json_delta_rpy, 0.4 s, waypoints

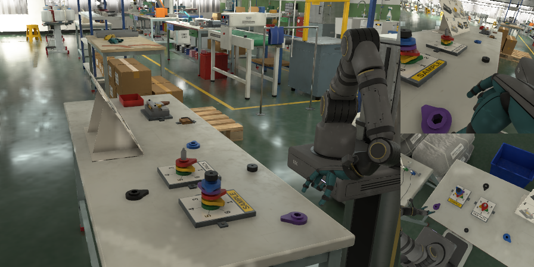R 302 229 67, 56 -1 -83, -2 -100 0, 46, tips 13 -1 104, 12 79 105, 5 36 62. Base. Camera 942 1053 585, -34 -88 -32, -93 36 0

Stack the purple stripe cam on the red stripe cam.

{"arm": {"position": {"x": 36.7, "y": -0.4, "z": -42.6}, "rotation": {"roll": -0.2, "pitch": 0.0, "yaw": -0.1}, "thumb": {"thumb_x": -0.2, "thumb_y": 0.6, "thumb_z": -0.3}, "index": {"index_x": 0.0, "index_y": 0.2, "index_z": 0.0}, "middle": {"middle_x": 0.0, "middle_y": 0.1, "middle_z": -0.4}}}
